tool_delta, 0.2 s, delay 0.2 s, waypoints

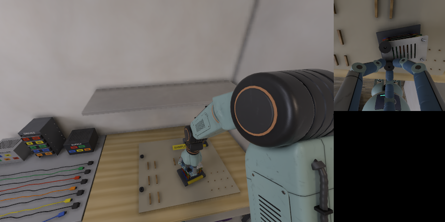R 114 617 379, 0 100 0, 96 0 -27, 18, tips 0 -17 147, 15 9 147, -15 9 147. Base. Camera 734, 0 56 83, 100 0 0

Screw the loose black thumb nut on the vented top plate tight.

R500500500500500596485t500506498i493496497m506493496 B500500500
